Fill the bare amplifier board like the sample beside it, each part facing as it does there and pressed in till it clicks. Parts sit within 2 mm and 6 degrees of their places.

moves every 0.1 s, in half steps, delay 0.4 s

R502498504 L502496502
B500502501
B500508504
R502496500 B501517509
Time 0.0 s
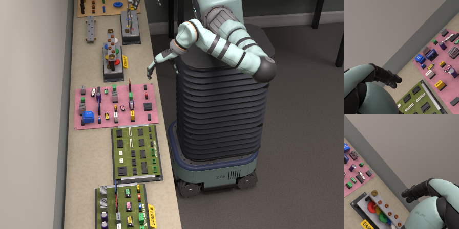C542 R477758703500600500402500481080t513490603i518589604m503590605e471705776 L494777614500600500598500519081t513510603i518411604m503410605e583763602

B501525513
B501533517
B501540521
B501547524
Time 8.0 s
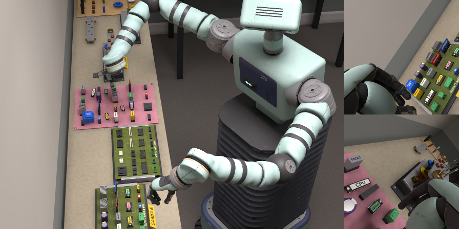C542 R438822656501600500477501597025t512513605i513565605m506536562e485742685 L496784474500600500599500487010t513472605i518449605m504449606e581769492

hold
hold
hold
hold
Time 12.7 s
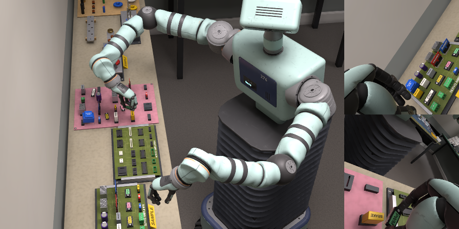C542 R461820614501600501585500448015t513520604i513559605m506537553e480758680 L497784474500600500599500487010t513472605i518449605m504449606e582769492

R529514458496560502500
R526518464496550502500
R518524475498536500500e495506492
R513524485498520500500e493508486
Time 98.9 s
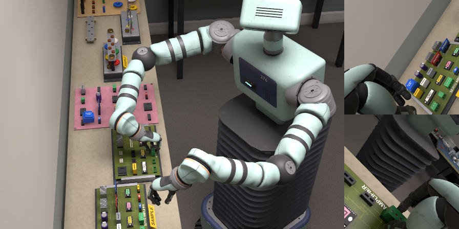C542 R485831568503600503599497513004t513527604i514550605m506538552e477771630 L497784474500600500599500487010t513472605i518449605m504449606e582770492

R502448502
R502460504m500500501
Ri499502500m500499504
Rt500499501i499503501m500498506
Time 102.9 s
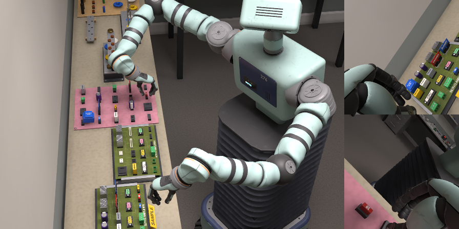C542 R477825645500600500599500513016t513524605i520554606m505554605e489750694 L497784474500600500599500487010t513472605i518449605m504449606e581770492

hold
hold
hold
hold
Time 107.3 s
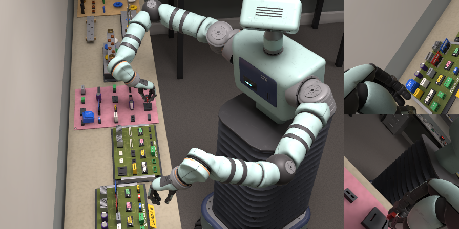C542 R478826632503600501599497513000t513532604i521544606m506546605e484755688 L497784474500600500599500487010t513472605i518449605m504449606e581770492

R513500407
R510498419500500498500
R509500433
R509504451498502498500
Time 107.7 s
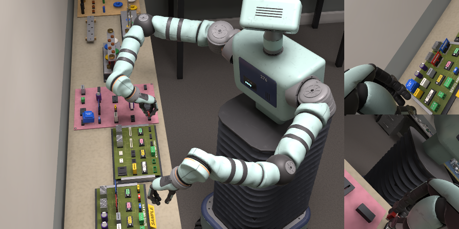C542 R480825613506600502599494513000t513532604i521544606m506546605e477761671 L497784474500600500599500487010t513472605i518449605m504449606e582770492

R506506468t503516494
R503502486
R502498498
hold
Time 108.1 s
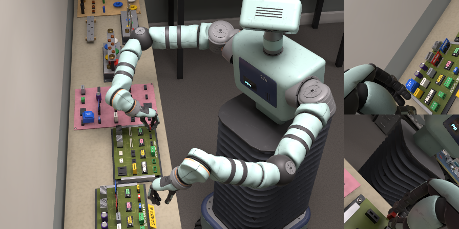C542 R482825594508600502599492513000t513532604i521544606m506546605e474766655 L497784474500600500599500487010t513472605i518449605m504449606e582770492

hold
hold
hold
R502498504
hold
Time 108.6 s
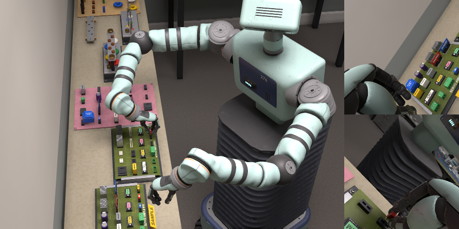C542 R482827589509600501599491512000t513532605i521544606m506545605e474767651 L497784474500600500599500487010t513472605i518449605m504449606e582770492

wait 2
R502502500500506502500
R502508500500510504500
R502506500500508502500
R502502502
R502504502
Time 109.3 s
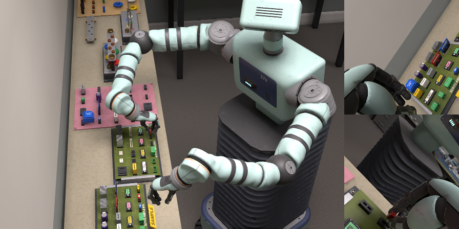C542 R482827590508600501599491512000t513532605i521544606m506545605e474767652 L497784474500600500599500487010t513472605i518449605m504449606e582770492

R502508500
hold
R502502502
hold
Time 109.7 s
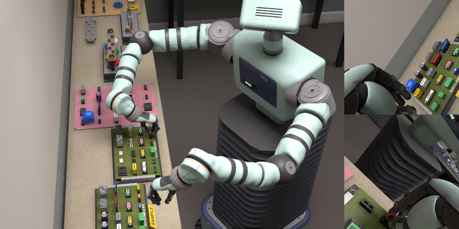C542 R482828590507600501599493507000t513532605i521544606m506545605e474769653 L497784474500600500599500487010t513472605i518449605m504449606e582770492

hold
R502506502t504518492i497491496
R502510500502500500500t504520492i496490496m498491496
R502512500510500501500
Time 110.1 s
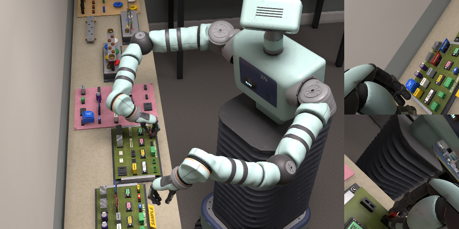C542 R483829590507600501600493507000t513532605i521544606m506545605e474769653 L497784474500600500599500487010t513472605i518449605m504449606e582770492

R502514498516498501500
R502514498512498501500i498489495m500491495
hold
R500510506492500501500
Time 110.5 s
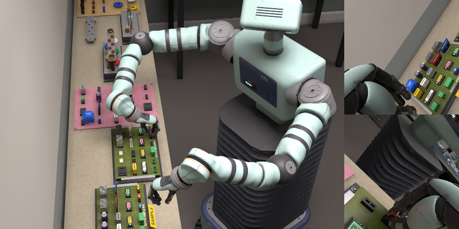C542 R483830589507600501600493507000t513533604i521544606m506545605e474769652 L497784474500600500599500487010t513472605i518449605m504449606e582770492

R501510510482502499500
R501510512478502498500
R499510512480502497500
R501510508
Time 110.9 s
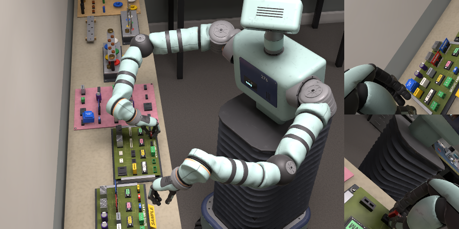C542 R483830589506599509599493507000t513533604i520545606m506546605e474769648 L497784474500600500599500487010t513472605i518449605m504449606e581770492

R502510504500500500500
R502508502508498499500
R502506500514498501500
R502502500512498501500
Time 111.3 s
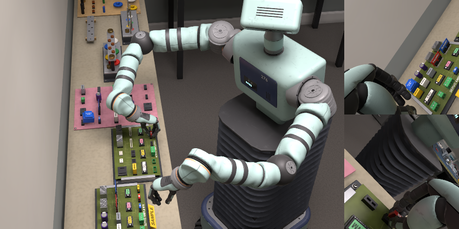C542 R483830590507600494600493507000t513533604i521544606m507546605e475770655 L497784474500600500599500487010t513472605i518449605m504449606e582770492

R502498502
hold
hold
hold
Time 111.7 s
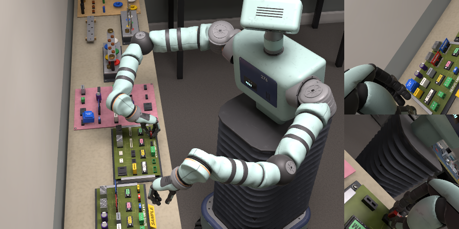C542 R483830589507600499600493507000t513533604i521544606m507546605e474770653 L497784474500600500599500487010t513472605i518449605m504449606e581770492

hold
R502496502
hold
R502498502
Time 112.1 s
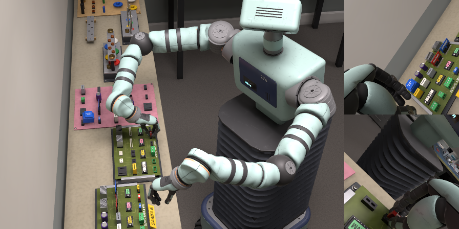C542 R483830589507600501599493507000t514533604i521544606m507545605e474769652 L497784474500600500599500487010t513472605i518449605m504449606e582770492

hold
Rt502512496i498494498m498494498
Rt500502500i500499500m500499500
Rt500499500i500501500m500501500
